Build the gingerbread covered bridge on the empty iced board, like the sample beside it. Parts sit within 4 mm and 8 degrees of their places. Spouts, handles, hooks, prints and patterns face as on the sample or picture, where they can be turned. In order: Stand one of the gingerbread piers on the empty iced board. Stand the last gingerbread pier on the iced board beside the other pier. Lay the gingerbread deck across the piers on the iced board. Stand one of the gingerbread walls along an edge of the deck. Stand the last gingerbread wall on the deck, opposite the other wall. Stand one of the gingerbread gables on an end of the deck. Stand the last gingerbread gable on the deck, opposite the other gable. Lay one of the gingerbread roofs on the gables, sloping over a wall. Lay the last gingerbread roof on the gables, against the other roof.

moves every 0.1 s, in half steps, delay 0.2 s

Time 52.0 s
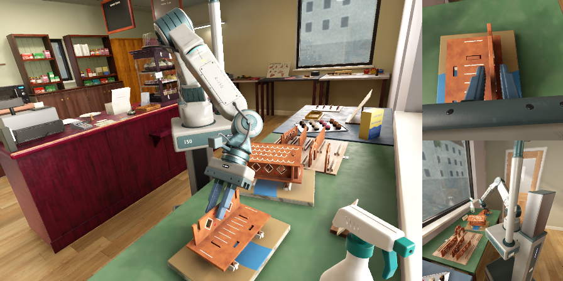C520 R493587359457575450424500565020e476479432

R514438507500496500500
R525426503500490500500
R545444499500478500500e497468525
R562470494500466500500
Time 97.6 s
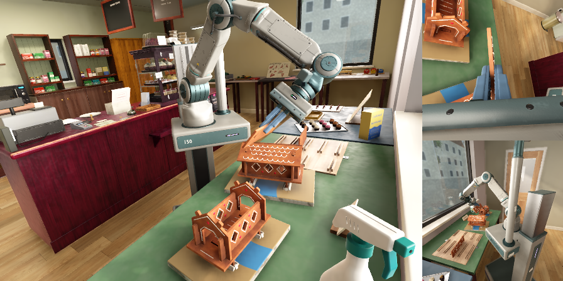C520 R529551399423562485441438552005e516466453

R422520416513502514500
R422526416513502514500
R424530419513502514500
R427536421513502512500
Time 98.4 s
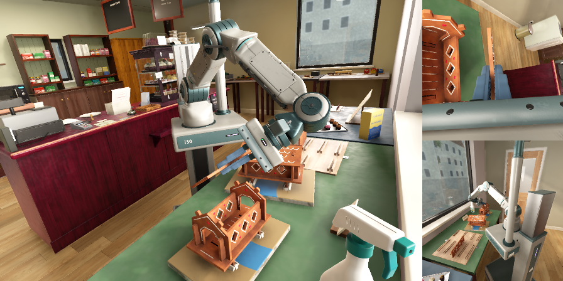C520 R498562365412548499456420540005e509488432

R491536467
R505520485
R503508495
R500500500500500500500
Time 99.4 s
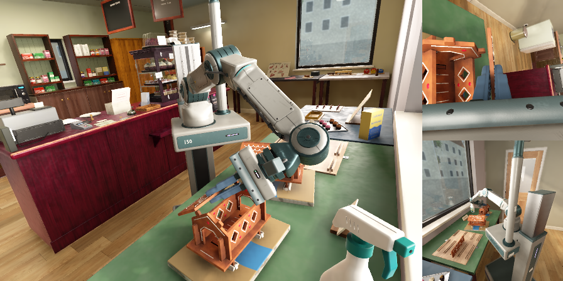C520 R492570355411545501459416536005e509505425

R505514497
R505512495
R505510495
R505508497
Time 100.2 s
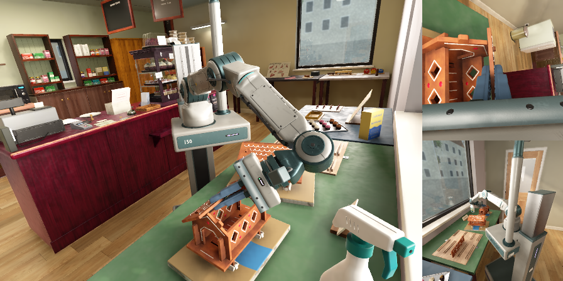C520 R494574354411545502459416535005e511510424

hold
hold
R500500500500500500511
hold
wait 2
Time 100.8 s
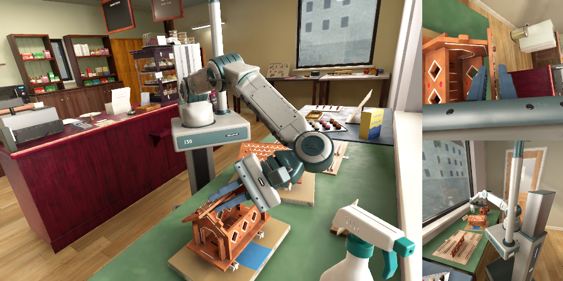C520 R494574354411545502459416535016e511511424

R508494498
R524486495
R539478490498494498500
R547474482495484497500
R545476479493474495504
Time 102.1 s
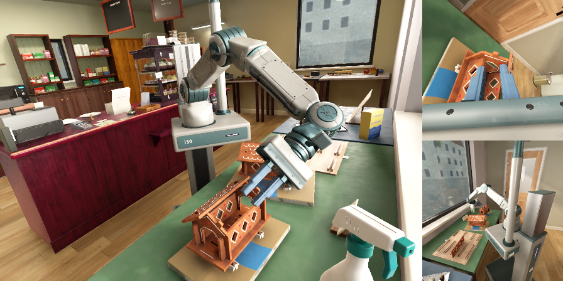C520 R513567346425551457438424519020e514493432

R555498499496462491500
R558498503498462490500
R558498507498462488500
R561498510500462488500
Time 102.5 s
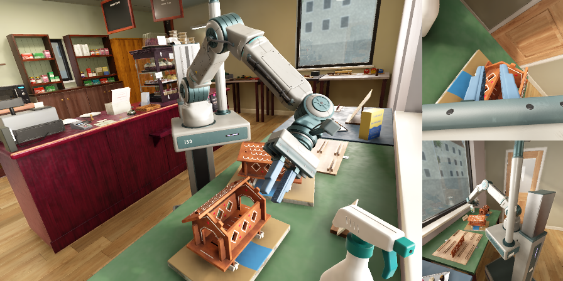C520 R524566345444554437430429503020e513484436

R564500516500460488500
R565500519502460489500
R566500525502462489500
R567502529502462489500
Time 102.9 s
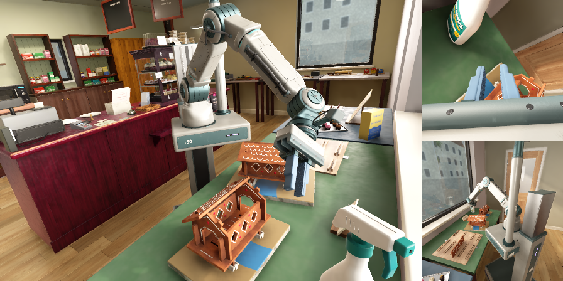C520 R537566347468557424426435483020e511477441

R568502533504462489500
R567502537506462489500
R568502541506462489500
R567502548506462489500
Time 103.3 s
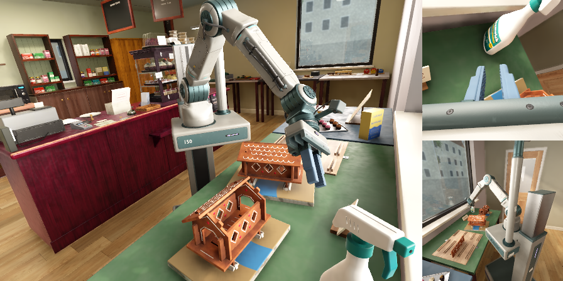C520 R551566353493560420429441462020e509471444

R566502552506462491500
R564502556506462491500
R563502561508462490500
R560504565509460492500
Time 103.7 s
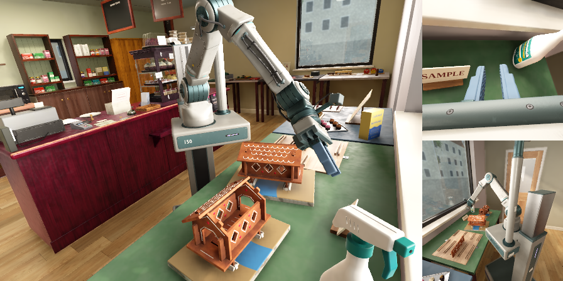C520 R565567363519563424438448441020e506467446

R557504568509460492500
R555504572509462494500
R554504575511462494500
R551504579511462494500
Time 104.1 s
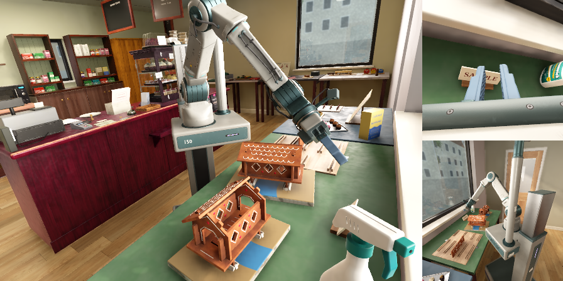C520 R577567377542565436454455423020e501466446

R543504581511462496500
R540504586511460496500
R538504588512460498500
R532506587512462498500
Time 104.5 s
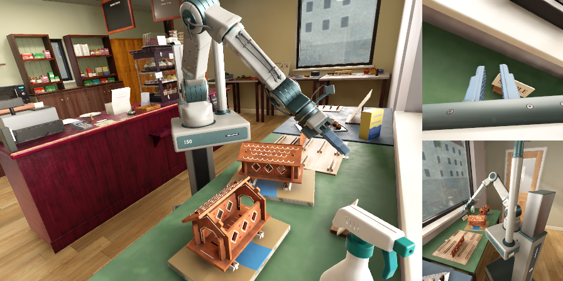C520 R587568393559567455476462411020e496467444

R530508590512462500500
R525508593512462500500
R521508594512462500500
R515508593513462502500
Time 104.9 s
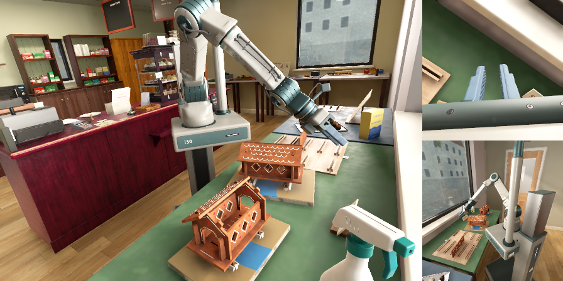C520 R594570412569570479501470405020e491469440

R508510592511460502500
R505510595511460502500
R500512592511462504500
R498512590511462506500
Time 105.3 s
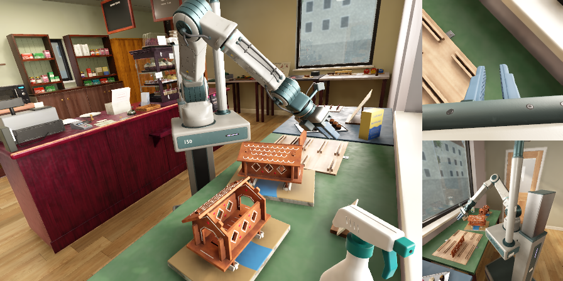C520 R597572431570571503528477407020e490472438

R494514591511462506500
R487514588509462506500
R483516585509462506500
R480518584510460508500
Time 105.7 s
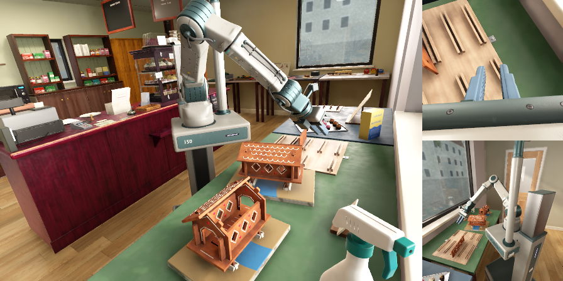C520 R596574450564572527552485416020e492474437

R475518580508460509500
R475518577506462509500e528512498
R470522573506464509500e530516496
R473526559506468509500
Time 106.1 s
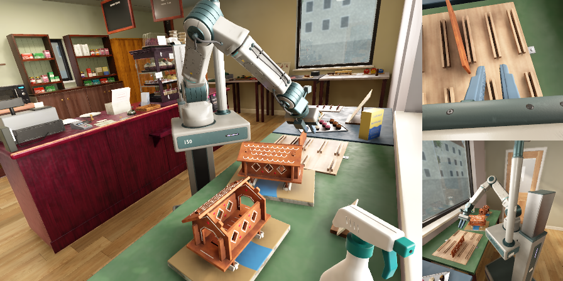C520 R592578467549573547574493433020e498476436

R482530542504476507500
R491526526501486504500
R497514513
hold
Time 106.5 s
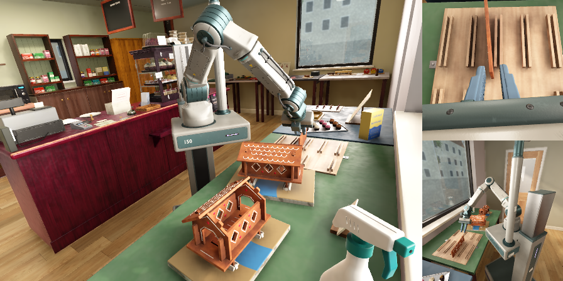C520 R588583479534574558586499450020e504479436

hold
hold
R502510502502502500500
R503524504
R505542505502502500500
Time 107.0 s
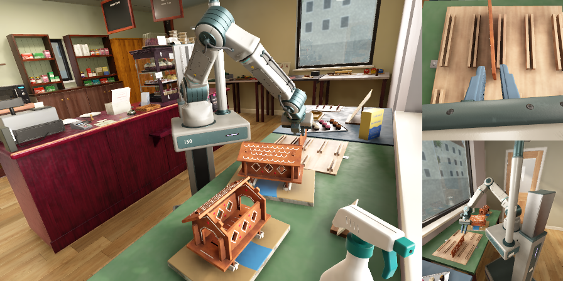C520 R587585479534574558587500450020e505480436

R506550507
R504544507
R503530505
R502516502
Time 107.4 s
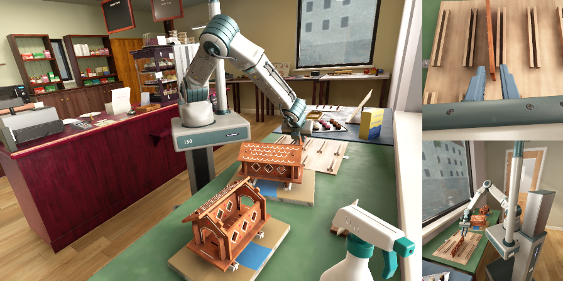C520 R588593481534573559586500449020e508486433

R500506500500500500480
R498502500
R498502502
hold
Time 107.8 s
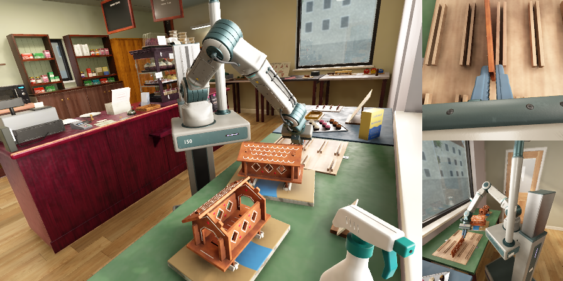C520 R589596481535573559586500449005e510489432

R500502500
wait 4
R500486500
R498466500500498500500
R484438503502492502500
R468420502505482503500
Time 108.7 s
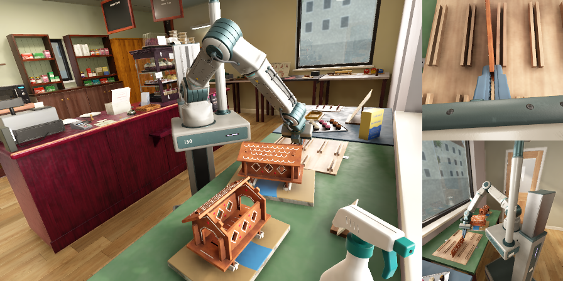C520 R589595481534573559586500449004e510489432

R447420501506472507500e463450520
R434428499506466511500
R426434497507462513500
R425436493507460513500
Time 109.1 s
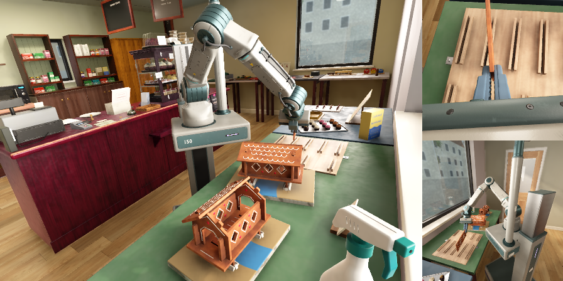C520 R581580482523573565593504463004e504478436

R424440487506460511500
R423444481504462511500
R421450475505462513500e480480514
R421456471503462514500e486486511
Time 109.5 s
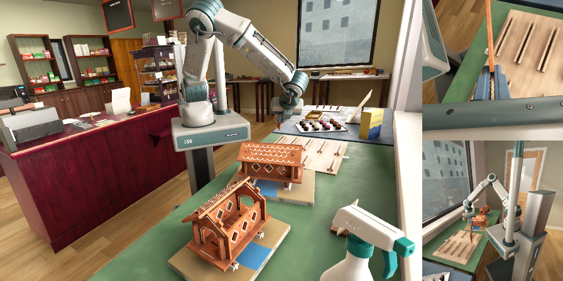C520 R565567480498571570599513489004e499471441

R423464465501460514500e489488508
R423468463501460514500
R426472458499460515500
R427476452498462513500
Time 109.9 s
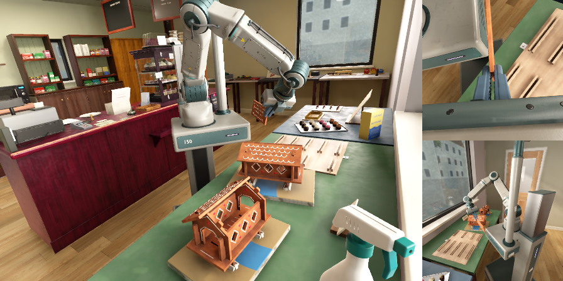C520 R549558474473569567596522516004e495466444

R430480447497462513500
R432484444497462513500e494498501
R437486439495460513500e496500499
R438488435494460511500
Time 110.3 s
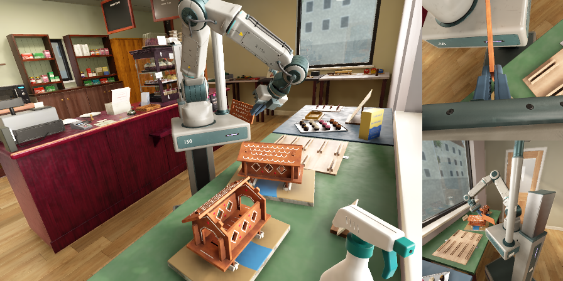C520 R535554464450567555586531540004e494464446

R443490432494460511500
R447494429492460512500
R450496426492460510500
R454496424492462510500
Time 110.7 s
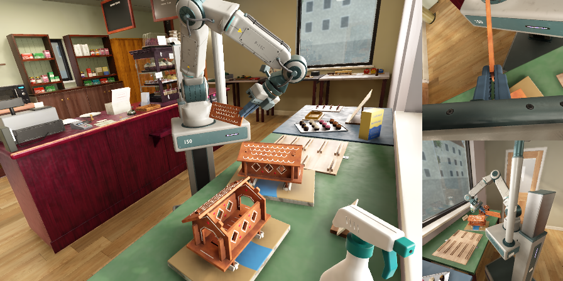C520 R522551451432564536569539561004e492463446

R458498423489462508500e491502498
R466500421489460508500e491502496
R470502420489460506500e491500498
R473502418489460506500e492498500
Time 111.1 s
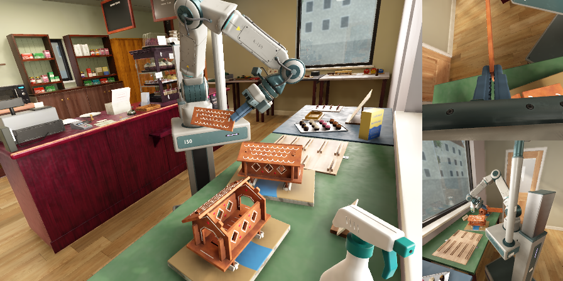C520 R513550435422561512548548574004e491462447

R479504417487460505500e492500500
R485504417487460505500
R490504418488460502500
R494506420488462502500
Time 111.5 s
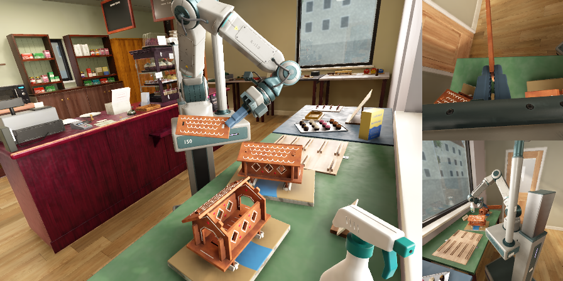C520 R508551418420558484525556579004e489462447

R499506423488462500500
R505508424485460499500e487502497
R509510425487460498500e484504493
R514514426487460498500e484506493
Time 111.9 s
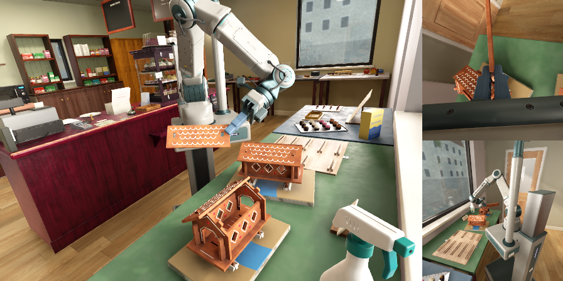C520 R507552402427554459503563578004e488462447

R518516429487460497500e486506493
R521516434487460497500e484508491
R524518438489460494500
R527524440489460494500
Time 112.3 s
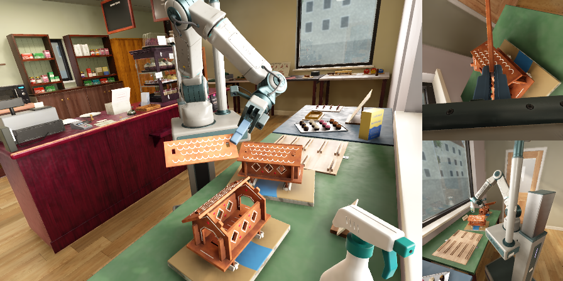C520 R510554388443550435483570569004e484463446

R532528445491460494500
R535530450490460492500
R536532454490460492500
R537534460490460490500
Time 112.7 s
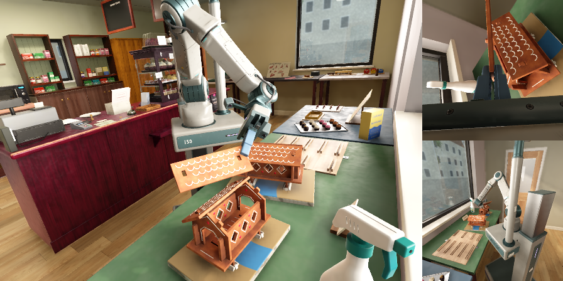C520 R515558375465547419469576557004e481465443

R536538466492462489500e471534469
R532540475494464491500e469538469
R518542488496474493500e474536473
R506540501497484495500e483530479
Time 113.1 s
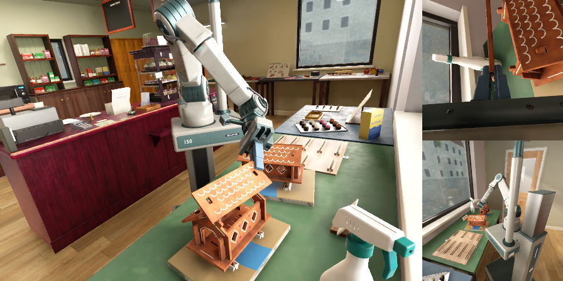C520 R522565367491542410461582542004e477470438

R501524504500492498500e489520488
R500510502500496500500e495508495
hold
hold
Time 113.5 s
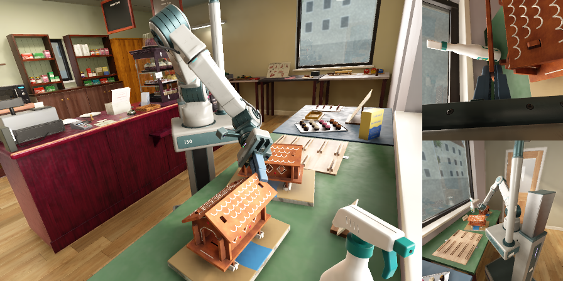C520 R524571367502541409459583537004e473476434

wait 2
R496504503
R495510505500502500500
R493512506
R495512505
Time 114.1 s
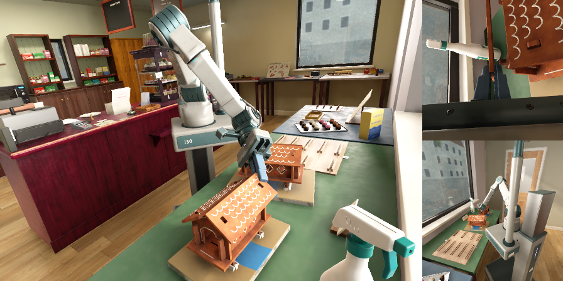C520 R523572367502541409459583537004e473476434

R495512505
R495510505
hold
hold
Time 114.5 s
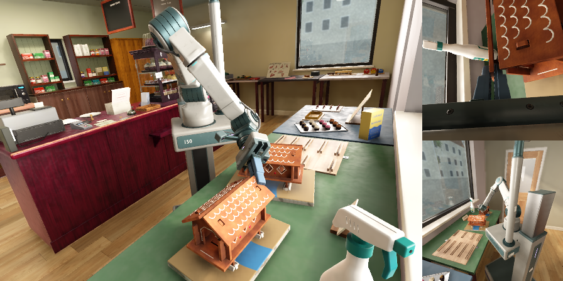C520 R522574368501541409459583537004e472478433

hold
R500500500500500500512
hold
hold
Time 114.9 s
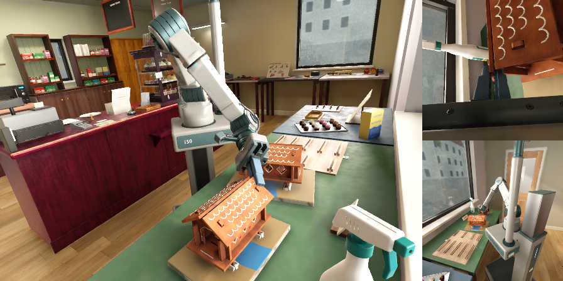C520 R522575368501541409459583537004e472479432

hold
R501498506
R505496515
R513490532500500500534
R518482549
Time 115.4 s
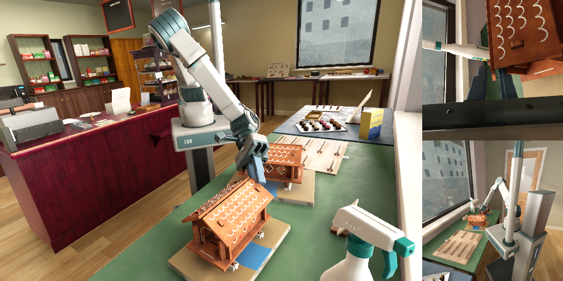C520 R522575369501541409459583537016e472479432

R522466559
R523444563
R523430561e512440551
R522428557
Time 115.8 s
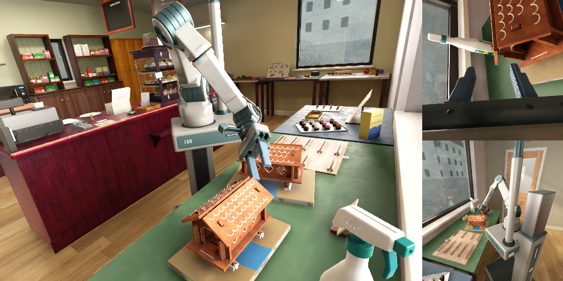C520 R526570379501541409459583537050e475474435

R517440545
R513456532
R507476517
R503490505
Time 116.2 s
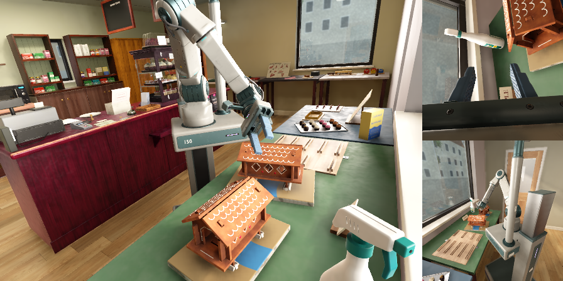C520 R530556390501541409459583537050e478462446

hold
R500500500
hold
hold
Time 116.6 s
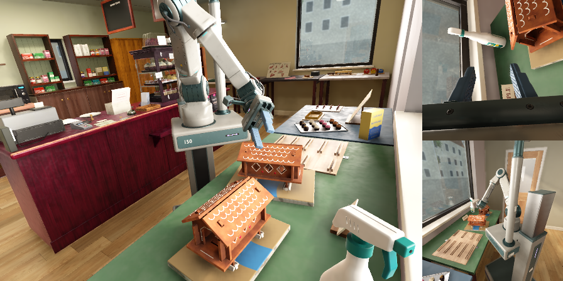C520 R531554391501541409459583537050e478459449

hold
hold
hold
hold
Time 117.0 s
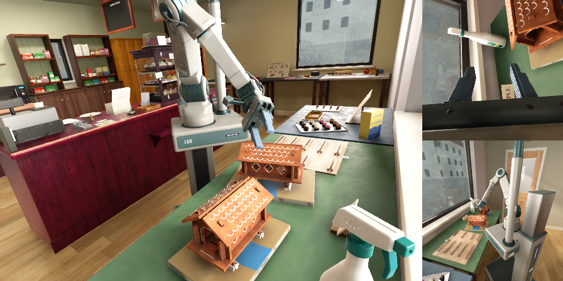C520 R531554391501541409459583537050e478459449

hold
hold
hold
hold
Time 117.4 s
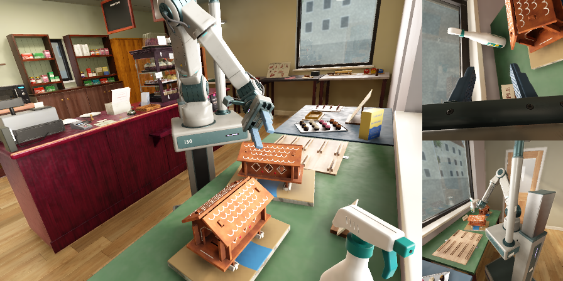C520 R531554391501541409459583537050e478459449

done
